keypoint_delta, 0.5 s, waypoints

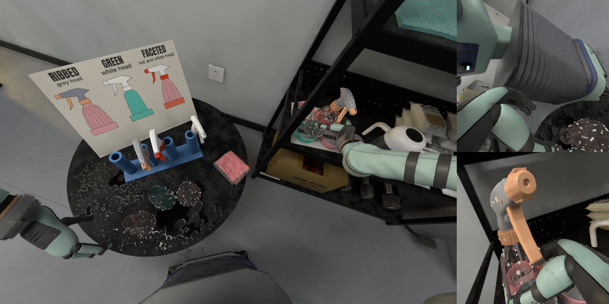R 380 438 353, -49 50 72, 83 0 56, 63, tips 14 3 106, 18 77 106, 3 79 106. L -233 408 3, 20 95 23, -76 1 66, 55, tips 13 -5 104, 17 -73 105, 4 -73 105. Base. Head -12 34. Camera 636, 9 90 44, 99 -10 0

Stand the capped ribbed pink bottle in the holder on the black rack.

R498501596522501519502501495t502535496i499473498m500486499 L500500500t500500500i500500500m500499500
